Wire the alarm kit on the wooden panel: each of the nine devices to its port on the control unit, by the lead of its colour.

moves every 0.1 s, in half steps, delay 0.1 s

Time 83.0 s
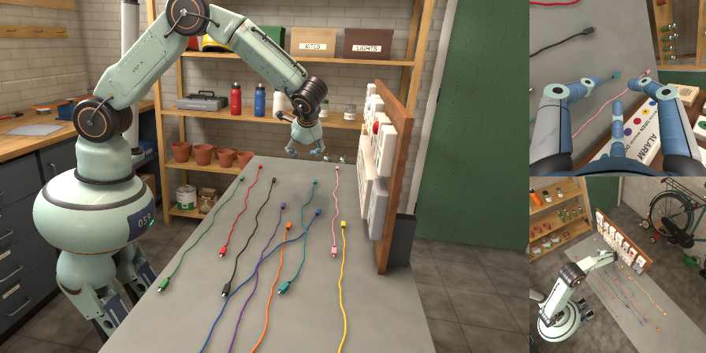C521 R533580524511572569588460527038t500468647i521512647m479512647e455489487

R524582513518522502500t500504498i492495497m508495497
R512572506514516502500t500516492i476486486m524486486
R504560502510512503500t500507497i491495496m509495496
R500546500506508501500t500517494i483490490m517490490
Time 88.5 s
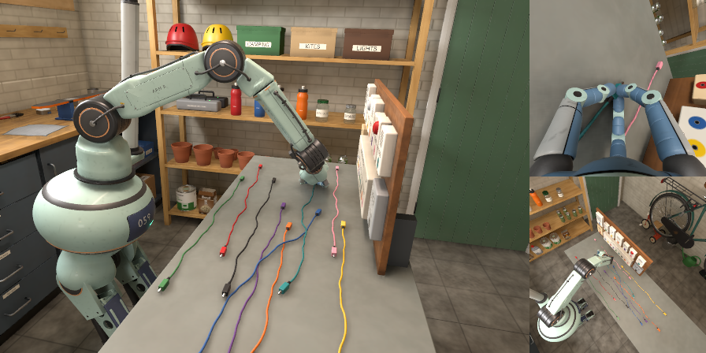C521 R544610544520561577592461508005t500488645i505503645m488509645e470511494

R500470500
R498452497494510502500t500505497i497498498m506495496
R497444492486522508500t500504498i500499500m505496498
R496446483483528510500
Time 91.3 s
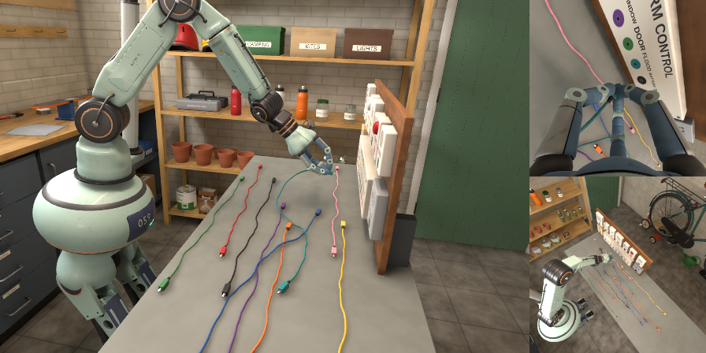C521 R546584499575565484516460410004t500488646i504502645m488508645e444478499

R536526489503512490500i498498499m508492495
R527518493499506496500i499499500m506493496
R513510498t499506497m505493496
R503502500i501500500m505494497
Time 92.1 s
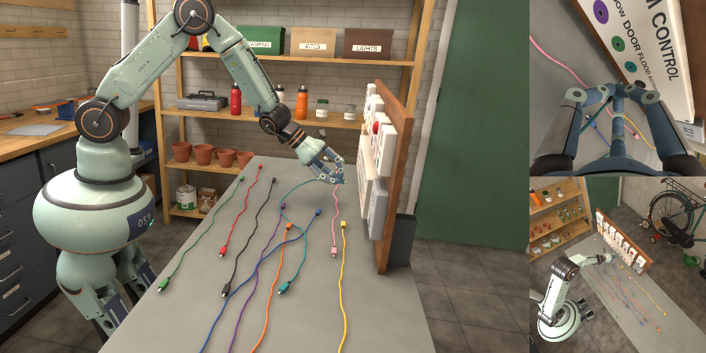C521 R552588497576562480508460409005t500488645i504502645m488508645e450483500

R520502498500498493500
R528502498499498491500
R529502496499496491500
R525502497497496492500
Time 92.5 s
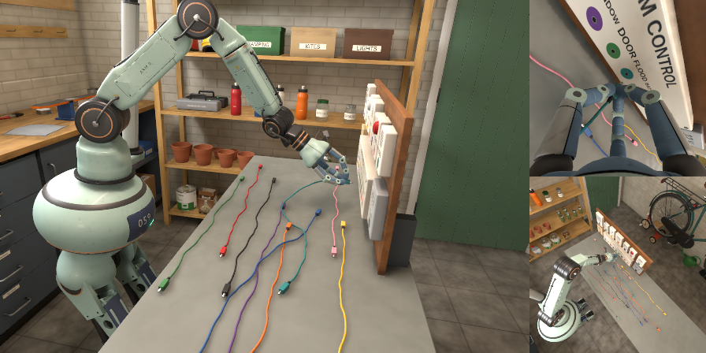C521 R558589496580557481508459409005t500488645i504502645m488508645e453486500

R522500497
R516500498
R510500497
R508500497
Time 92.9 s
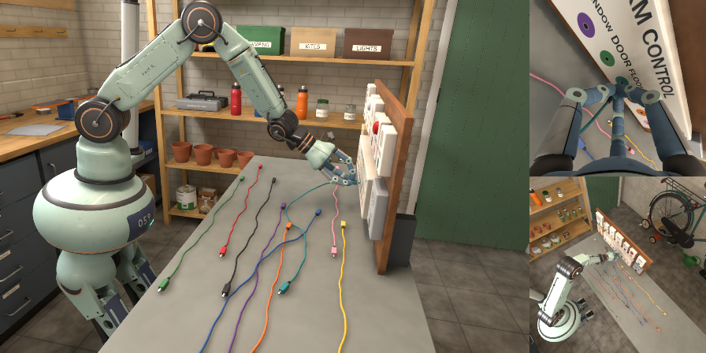C521 R561589496581555481508458409005t500488645i504502645m488508645e455488500

R510500497500500497500i499499500m506493496
Ri498499499m507492495
Rt499507497i497498499m509492495
Rt499508496m509493495
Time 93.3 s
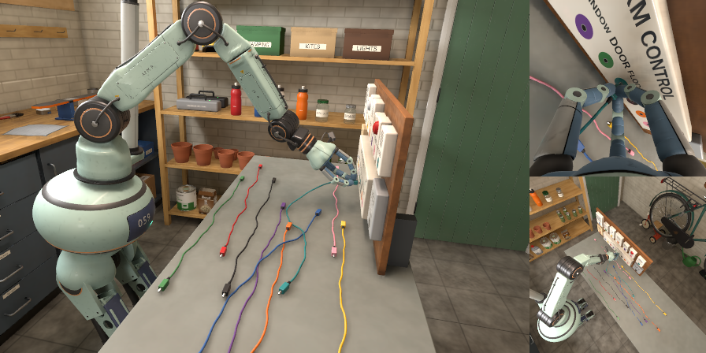C521 R562589496582555482508458409004t500488645i504502645m488507645e456489500

Rt499508496
Rt499510495i496498498m511492494
R508502497t499511494i494497496m512491492
R512502496t499511494i494496496m513491492
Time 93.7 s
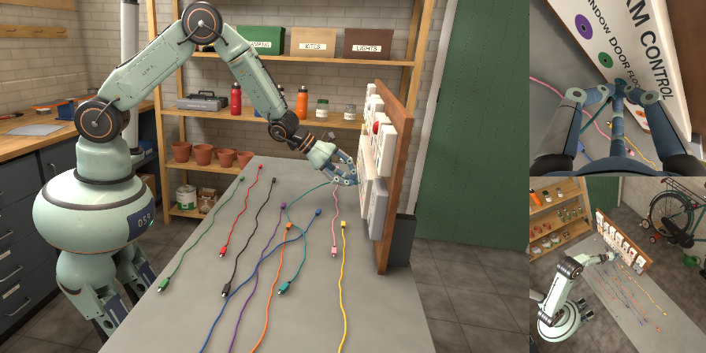C521 R562589496582555482507458409004t500488645i504501645m488507645e456489500

R514504495t499511494
R514506495t499511494i495497497
R514506495
hold
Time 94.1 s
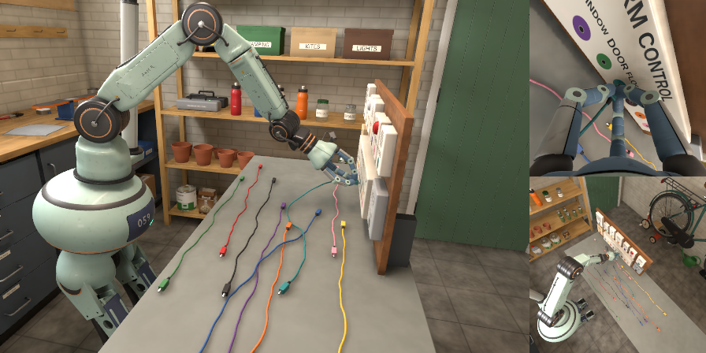C521 R563588496582554482507458409003t500488645i503501644m488508644e456489499

Rt499511494i496497498m512490492
hold
Rt499508496i498498499m509492494
R505508497498500494500t500503499i499499500m503497499
R499508498497500485500t500499500i501501500m499501500
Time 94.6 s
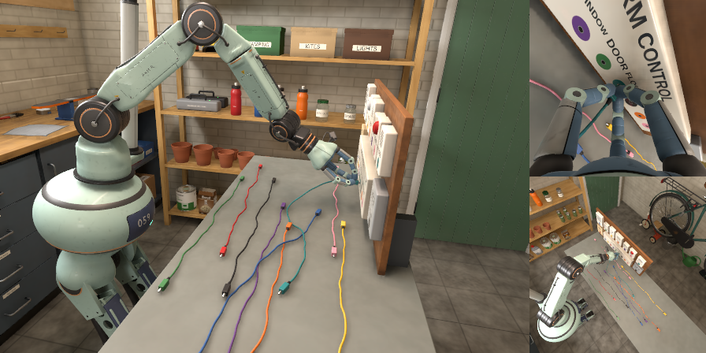C521 R563588496583553481507458410004t500488645i503501644m488508644e456489500

R493510500494500477500t500497500i503502500m497502500
R487510502492500471500
R482510506492500469500
R480510507494500470500t500499500m500499500
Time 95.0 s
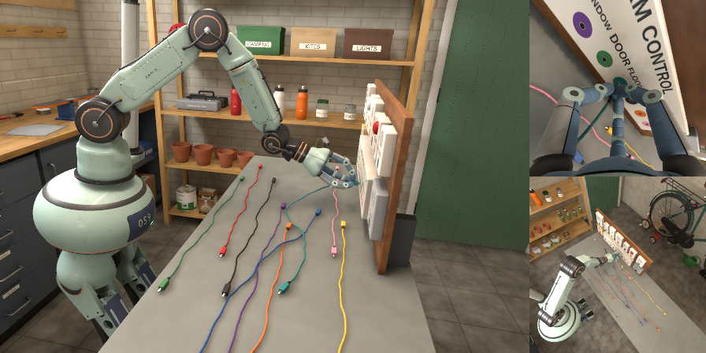C521 R561590496591535479498453412010t500485645i506503644m485510644e460494501

R481510504494500470500t500501500m503498500
R482510503494498470500
R490508503496498481500t500501500i501501500m502499500
Rt500498501i507505501m499500501
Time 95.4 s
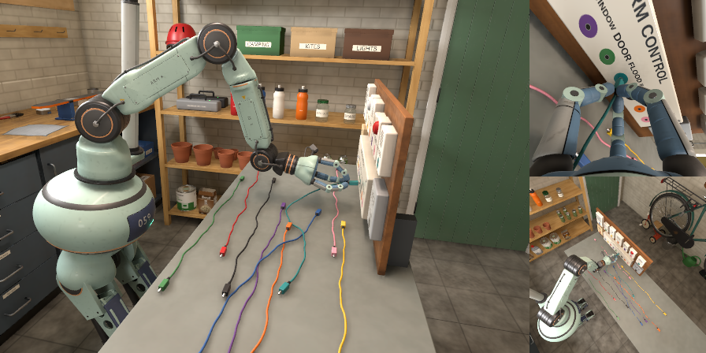C521 R557591497596516479490451413007t500486645i506503644m488508645e465501503

Rt500497501i508505502m497501501
Rt500497501i508505502m497501501
Rt500498501m498501501
Rt500498501i503502501
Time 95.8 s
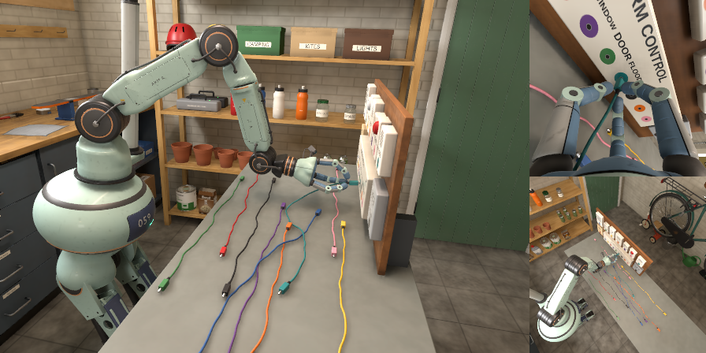C521 R557591497596516479489451414018t500483646i514508646m485509646e465501503

hold
Rm499500501
Rt500505500i496498500m503498500
R499502498
R498506497t500505500i496498500m504498500
R497506495t500505500i496498500m504498500
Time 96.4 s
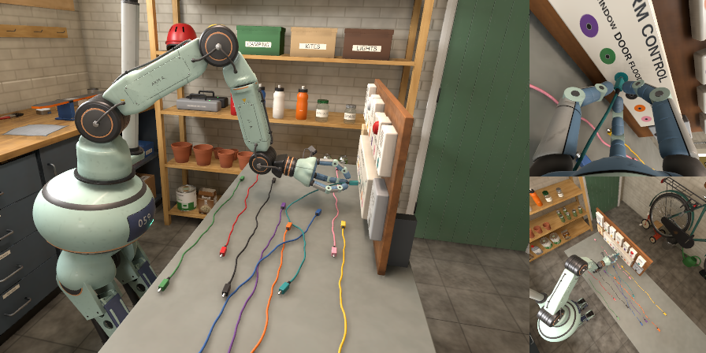C521 R557592496596516479489451414013t500486647i513507646m487508646e465502502

R499504496t500505500i496498500m504498500
Rt500505500i496498500m504498500
Rt500505500i496498500m504498500
R500500500t500500499i501500500m504498500
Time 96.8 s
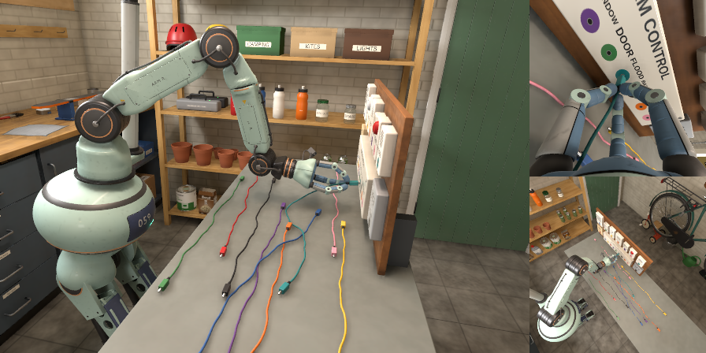C521 R557593496596516479489451414005t500491647i509506647m491506647e465502502

Rt500500499m504497500
Rt500506497i493495496m506496497
Rt500517492i481489488m516490488
Rt500522488i475486482m522487482
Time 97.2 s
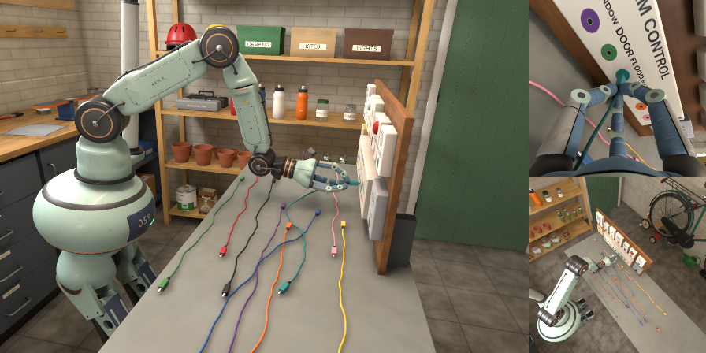C521 R557593496596516479489451414002t500491647i509506647m493504647e465502502

Rt500520488
hold
hold
R503498505
R506496508
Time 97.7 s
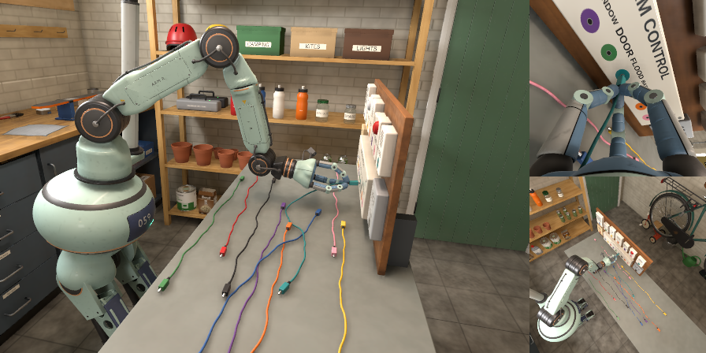C521 R557593496596516479489451414000t500494646i508505646m494505646e465502502

R509498506t500519488i475485481m523486481
R513500501t500522486i473484478m525484478
R515500497t500524484i470482475m528483475
R519500496t500525483i469482474m529482474
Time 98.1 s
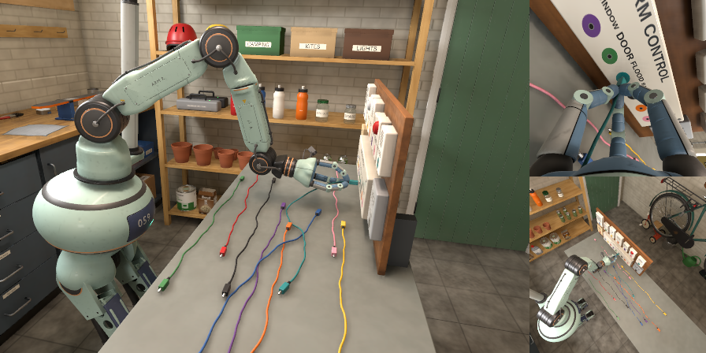C521 R557592497596516479489451414000t500494646i508505646m494504646e465502503

R521502495500500500500
R524502495m529483474
hold
hold
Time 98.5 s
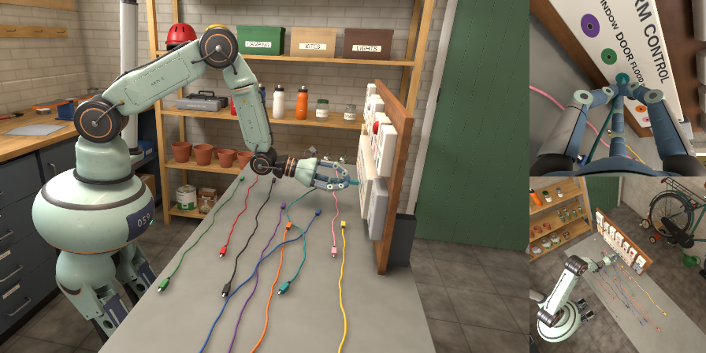C521 R559592497596516479489451414000t500494646i508505645m494504646e466503503

hold
R510502497t500524483
R509502499t500516489i478487483m520488483
R504502499t500499497i495497495m503498495
R500500500t500487500i508505500m490505500
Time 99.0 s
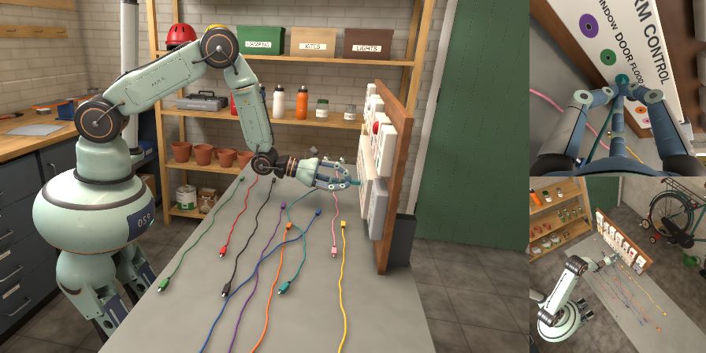C521 R559592497596516479489451414000t500494646i508505645m493504646e466503503

R494498502t500485501i510506502m488507502
R488494504t500486502i511506503m487508503
R482484506t500494501i506504502m493504502
R477474506t500499500i502501500m498501500
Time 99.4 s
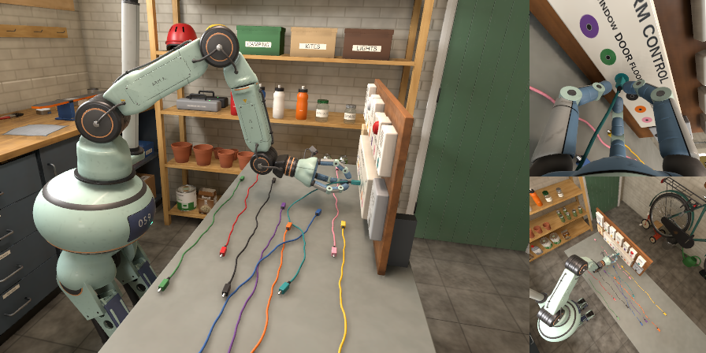C521 R557591497596516479489451414026t500478647i518510647m482510647e464500503

R473462507t500502500i499500500
R465454505500498500500m501499500
R455448495497486507500
R453450479495474511500
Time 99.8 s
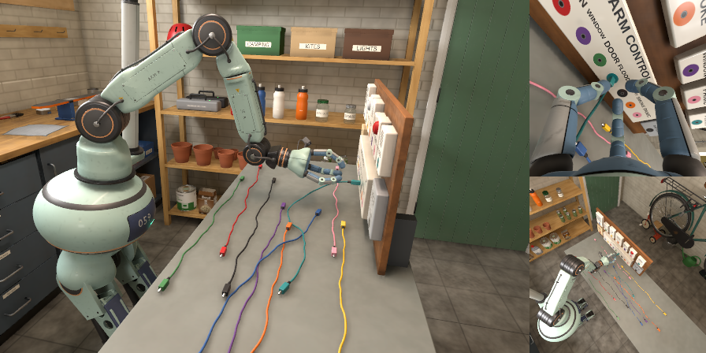C521 R550582498597516481491451414026t500479647i518511647m482510647e456490501

R469470456495464513500
R486496439494460516500
R497510433494458519500
R503516439494460516500
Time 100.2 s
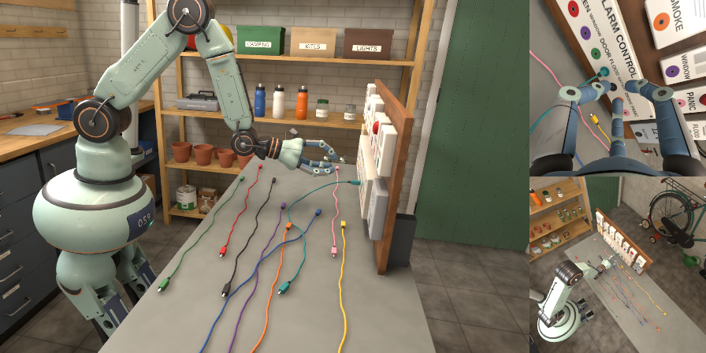C521 R544578489596527506520447417025t500480647i518511647m482510647e448482486

R506518442494462516500
R505518445494462516500
R506518447493460517500
R507522448493460517500
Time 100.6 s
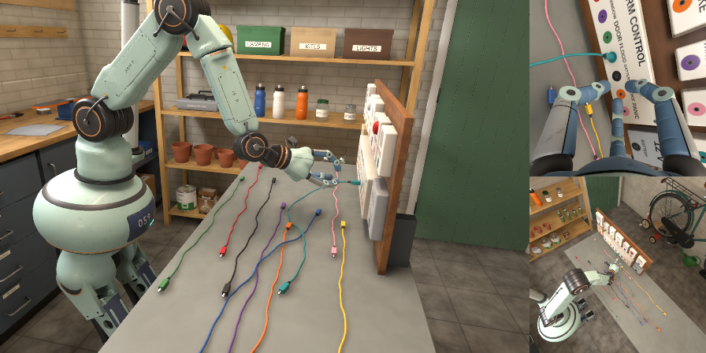C521 R545582477587539531549448430025t500480647i518511647m482510647e448485472

R508526445493458517500
R507530444493454517500
R507538441494452519500
R507548441492454520500
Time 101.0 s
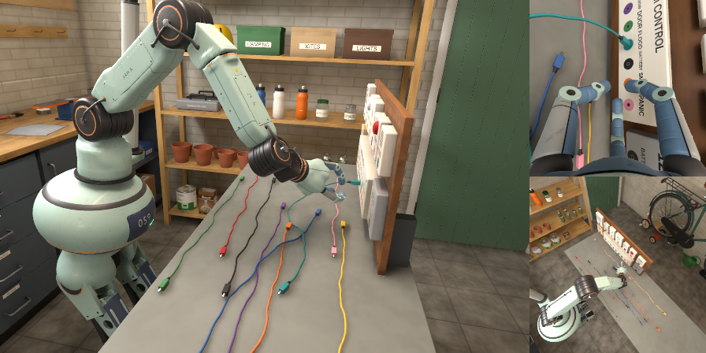C521 R547588465567551554574452454025t500480647i518511647m482510647e453497460

R506552457493462517500
R504552475495470513500
R503544490496482508500
R500534497497492502500
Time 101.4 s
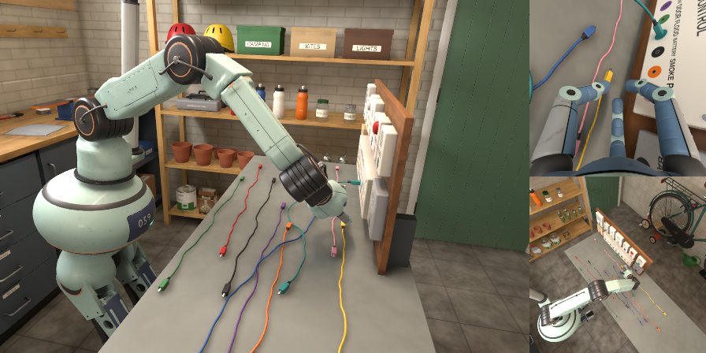C521 R547599457544561566589461477025t500480647i518511647m482510647e460513453

R500516500
R498504501500500500500
hold
hold
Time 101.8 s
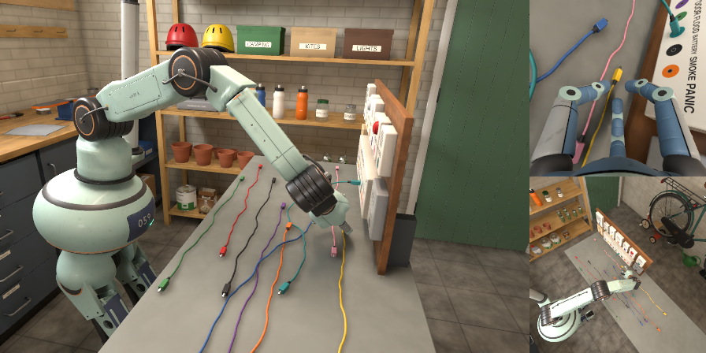C521 R547603457542562566590461479025t500480647i518511647m482510647e460514453

hold
R505500507
R510502515500498500500
R515504521
R517506524500496500500
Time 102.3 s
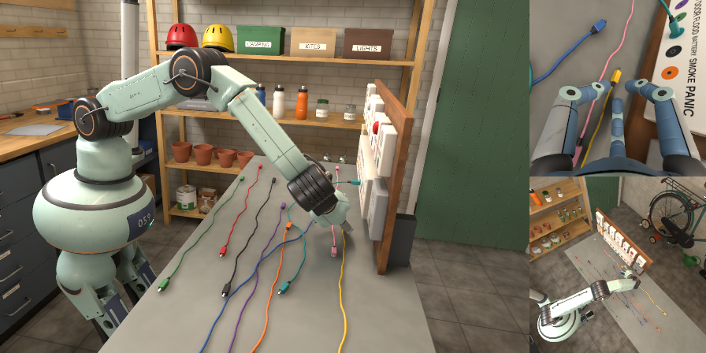C521 R548603459542562567590461480025t500480647i518511647m482510647e461515454

R518508526500496500500
R518514529500496500500
R513518522502496499500
R509522513502496499500
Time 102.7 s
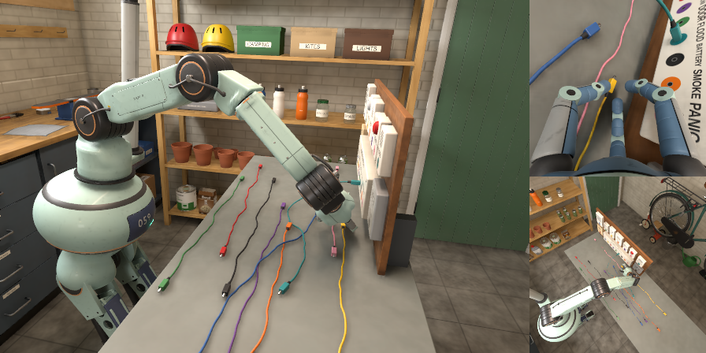C521 R552605465540562568590461483025t500480647i518511647m482510647e464519456

R505520507
R502514503
R500506500
hold
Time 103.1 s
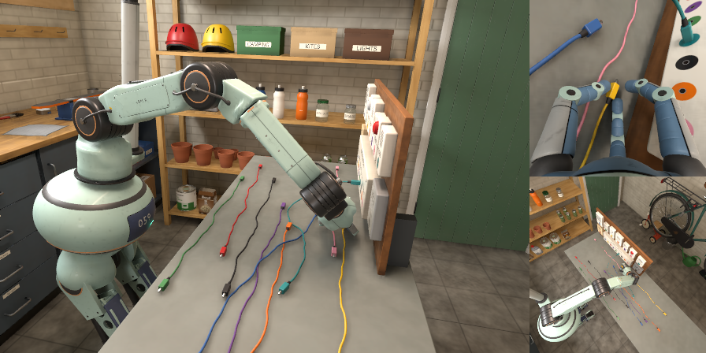C521 R553609466539561569591461484025t500480647i518511647m482510647e465522456

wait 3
R500502500t500505500i495497500m505497500
R502504499
R502506499t500505500i495497500
Rt500505500i495497500m505497500
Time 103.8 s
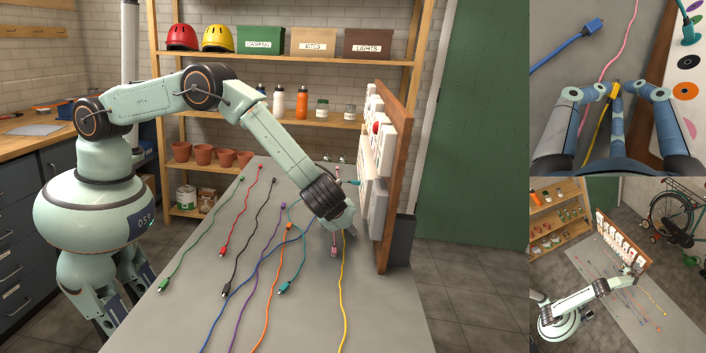C521 R553609466539561569590461484016t500484646i514509647m486508647e465523456

R500504500t500499500i495497499m500499499
R500506500i495497499m500499499
Ri495497500
Ri496497500
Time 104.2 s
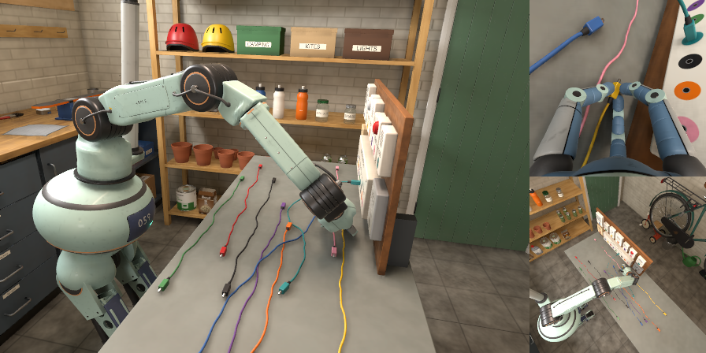C521 R553610466539561569590461484011t500486646i509505646m487509646e465523456

Ri496497500
Rt500500501i498498498m502498499
Rt500503499i495497496m506495497
Rt500507497i491495493m510493494
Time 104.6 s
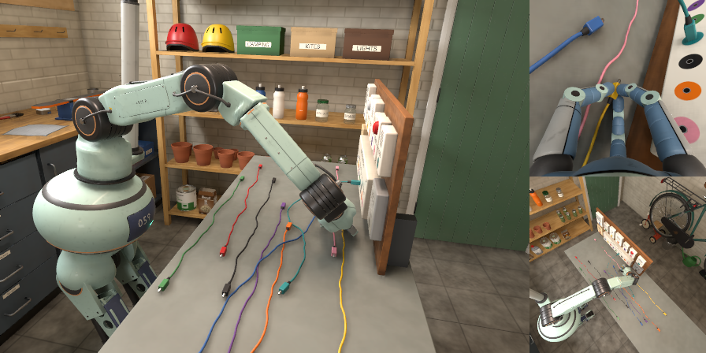C521 R553610466539561569590461484008t500486646i505503646m487509646e465523456

Ri492496495
Rm509493495
hold
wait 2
R494490502
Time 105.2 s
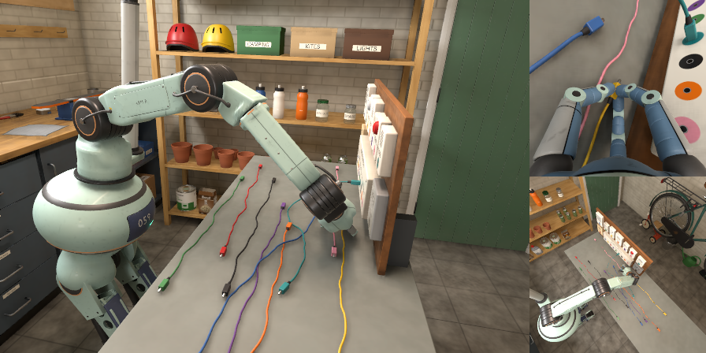C521 R553610466539561569590461484005t500487645i505502645m489508646e465523456

R488474504500502500500
R481456504507510495500i497498498m506494496
R475444506514518492500t500505498i500499500m505495497
R469434508519528489500
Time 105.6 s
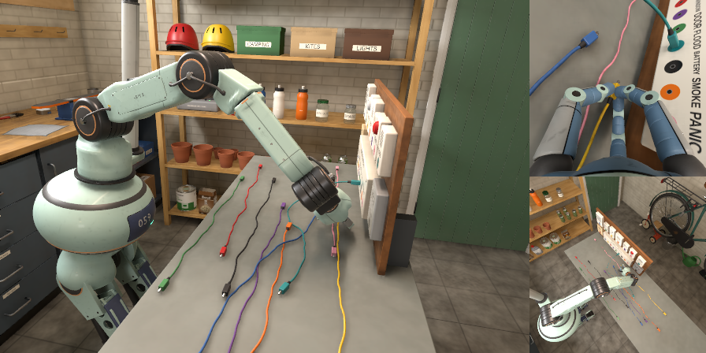C521 R549601467546556569588459475004t500487646i503502644m489508646e461512457

R466426514521534485500m505494497
R462422527519538482500
R459424539516542484500
R458436554511542487500
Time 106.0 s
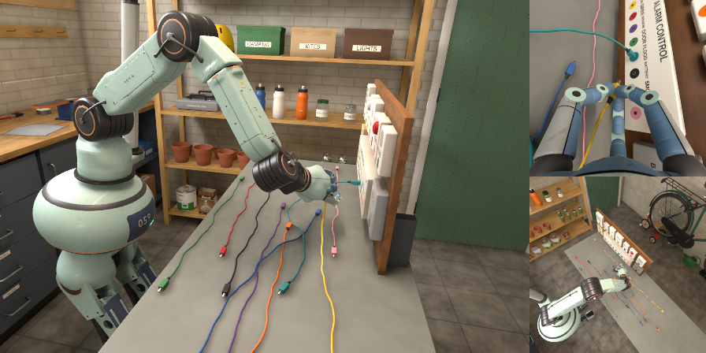C521 R542584472571540559571455446005t500486646i503502645m489508646e451492463

R461446569506540488500i500500501
R465462579500536490500
R471474580495532493500
R479478581491526494500
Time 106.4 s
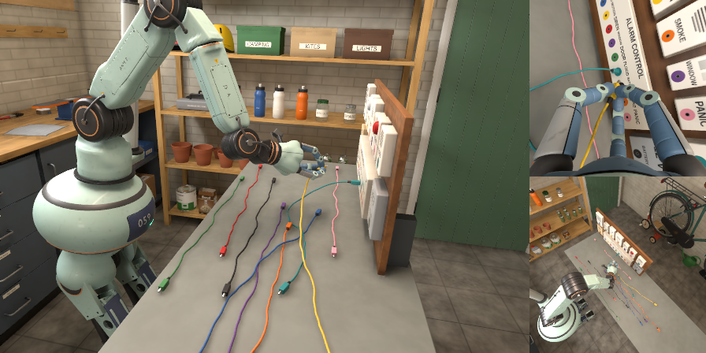C521 R534575488587533537549450428005t500486646i504502645m489508646e441478478

R487482582488522496500
R492486586486522498500t500506497i500499499m504493497
R497488586487520499500
R501490585487518502500
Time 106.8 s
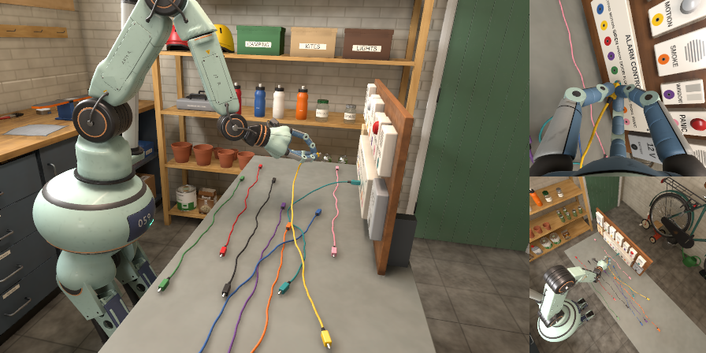C521 R532571506592534519536442427005t500486646i504502645m488507646e437472493

R506492581487518502500
R509494582490518503500
R511496585492518506500
R514498586497520510500
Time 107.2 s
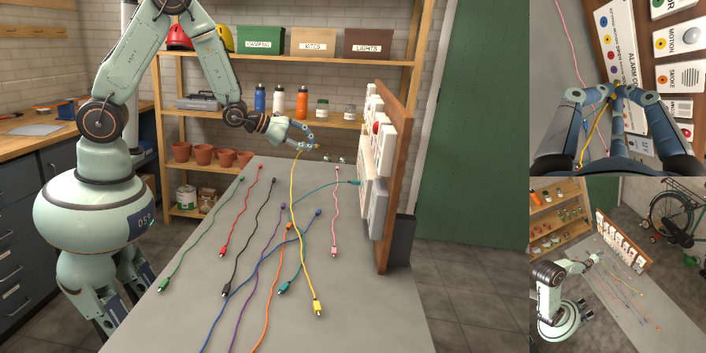C521 R534570524593537504528437427005t500486646i504502645m488507646e435472506

R519500585500520510500
R530506587504522512500
R541516582508524514500
R558530554513528515500
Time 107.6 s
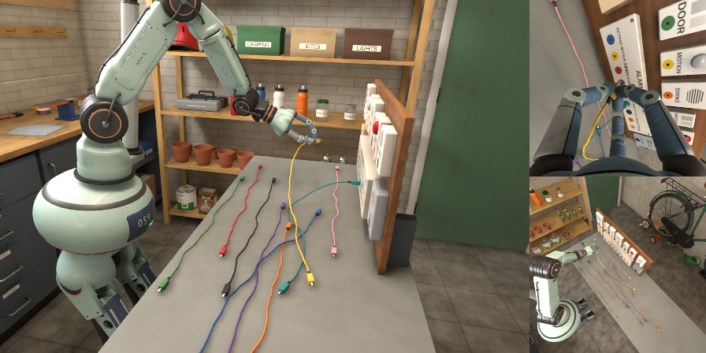C521 R540572543588546490522442422005t500486646i504502645m488507646e439477518

R572544525517532517500m506493496
R576548503517530517500
R571548489518528514500t500507496i499499499m507492495
R560540484517522510500t500508496i498499499m508492495
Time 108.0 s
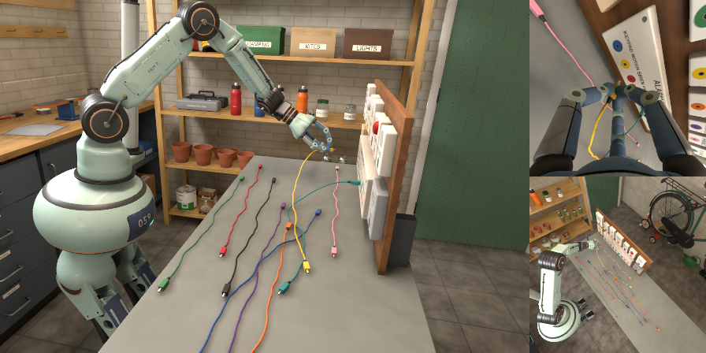C521 R555582545578558478509454412005t500486646i504502645m488507646e450489524

R550532484515518507500t500509495m508491494
R537524491i498498499
R527520493503504500500t500506497i500499500m505493496
R514510495t500505497
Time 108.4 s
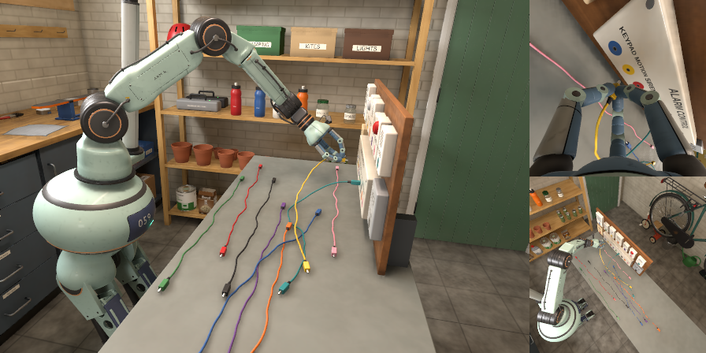C521 R564588543574563475503460408004t500487645i503502645m489507646e457497525

Rt500506497
hold
hold
hold
R512502496498504494500
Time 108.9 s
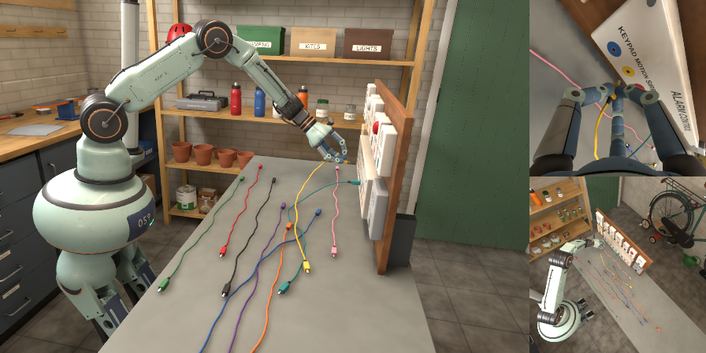C521 R565588543574562475503461408005t500486645i504501645m488507645e457498525

R521502492496506488500
R524502493498506487500
R523500494499504491500
R517500496499502496500
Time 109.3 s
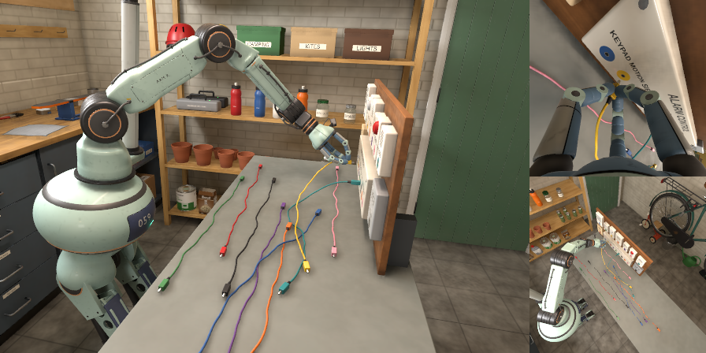C521 R569588541577557472496459409005t500486645i504501645m488507645e460502526

R512500496
R509500496
R508500497
Rt500507497m506493496
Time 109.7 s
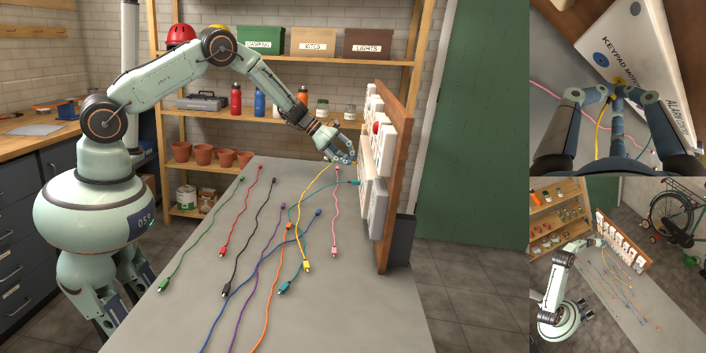C521 R571588541578556471495459409005t500486645i504501645m488507645e460503526

Rt500508496i499499499m507492495
Rt500509496i497499499m508492495
Ri498499499
Rt500510495i496498498m510491494
